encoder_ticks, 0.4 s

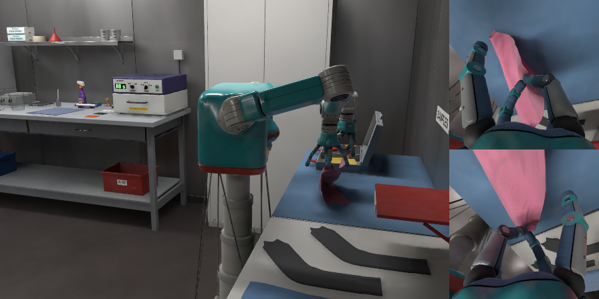R joints 108 30 -97 109 -76 65 -3, 349 -23 171, 0 0 -100, 13 -99 0, 0, tips 0 -2 120, 76 0 122, 0 9 120, -75 0 122. L joints 75 51 -66 108 -92 92 91, 432 177 180, 1 0 -100, 94 34 1, 0, tips 0 7 121, 75 0 122, 0 -5 120, -76 0 121. Torso joints 504. Base. Camera 232 -1601 628, -17 95 -25, 98 17 -1
3272,2390,944,3285,1180,2784,2014,0,0,-2,120,76,0,122,0,9,120,-75,0,122,2907,2630,1300,3278,996,3097,3087,0,0,7,121,75,0,122,0,-5,120,-76,0,121,504,0,0,2048

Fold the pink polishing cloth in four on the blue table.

3341,2424,1020,3336,1265,2839,1920,0,0,5,115,75,0,122,0,-2,113,-75,0,122,2952,2705,1362,3409,1104,3153,3249,0,0,-1,116,75,0,122,0,7,111,-76,0,122,504,0,0,2048
